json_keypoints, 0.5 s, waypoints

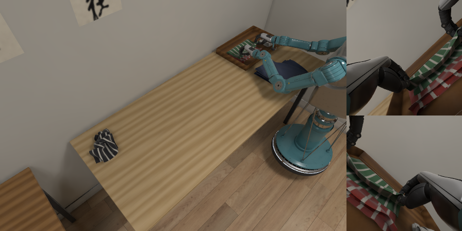R 736 -96 63, 58 5 -81, 81 6 58, 0, tips 18 41 123, 22 56 125, 4 56 124. L 721 107 64, 57 -3 -82, -82 5 -57, 0, tips 14 -43 122, 20 -56 125, 4 -54 124. Base. Camera -110 1515 1223, 48 -40 -78, -66 -76 -2
{"right": {"points": [666.1, -101.2, 160.4, 727.7, -96.3, 57.1, 743.9, -95.1, 68.7], "thumb": [18.0, 41.4, 122.8], "index": [21.5, 56.3, 125.0], "middle": [4.0, 55.6, 124.5]}, "left": {"points": [652.5, 110.9, 162.0, 713.3, 107.7, 58.1, 729.6, 106.6, 69.6], "thumb": [14.4, -43.2, 122.5], "index": [20.2, -56.4, 125.2], "middle": [4.3, -54.3, 123.9]}, "base": [0.0, 0.0, 0.000]}

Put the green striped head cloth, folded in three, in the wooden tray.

{"right": {"points": [660.4, -98.6, 151.7, 719.0, -95.7, 46.5, 735.5, -94.7, 57.7], "thumb": [17.7, 56.4, 116.7], "index": [20.0, 45.0, 120.5], "middle": [4.5, 50.6, 122.8]}, "left": {"points": [645.8, 109.5, 151.5, 704.7, 106.9, 46.5, 721.3, 106.1, 57.7], "thumb": [16.8, -57.2, 116.5], "index": [19.8, -43.9, 120.1], "middle": [4.7, -51.2, 122.4]}}
